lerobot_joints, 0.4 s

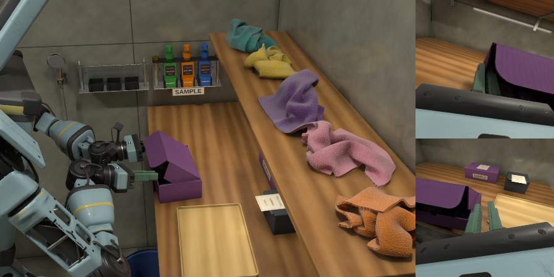R joints 50 24 -78 127 -39 -95 57, 438 -71 139, 97 -4 -24, 3 -96 29, 14. L joints 46 39 -67 105 -61 -50 106, 552 154 97, 98 -18 6, -19 -98 4, 3. Torso joints 470. Base. Camera 76 -1160 937, 38 77 -51, 90 -44 1
{"right_j1.pos": 49.7, "right_j2.pos": 24.4, "right_j3.pos": -77.5, "right_j4.pos": 127.3, "right_j5.pos": -38.9, "right_j6.pos": -94.8, "right_j7.pos": 56.8, "right_grip.pos": 13, "left_j1.pos": 46.2, "left_j2.pos": 39.4, "left_j3.pos": -67.3, "left_j4.pos": 104.8, "left_j5.pos": -60.9, "left_j6.pos": -50.2, "left_j7.pos": 106.4, "left_grip.pos": 3, "t1.pos": 469.7, "forward.pos": 0.0, "left.pos": 0.0, "turn_left.pos": 0.0}

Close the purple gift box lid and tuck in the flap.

{"right_j1.pos": 62.9, "right_j2.pos": 21.9, "right_j3.pos": -65.3, "right_j4.pos": 133.4, "right_j5.pos": 0.8, "right_j6.pos": -104.8, "right_j7.pos": 30.5, "right_grip.pos": 58, "left_j1.pos": 46.3, "left_j2.pos": 39.4, "left_j3.pos": -67.3, "left_j4.pos": 104.8, "left_j5.pos": -60.5, "left_j6.pos": -50.2, "left_j7.pos": 106.3, "left_grip.pos": 5, "t1.pos": 469.3, "forward.pos": 0.0, "left.pos": 0.0, "turn_left.pos": 0.0}
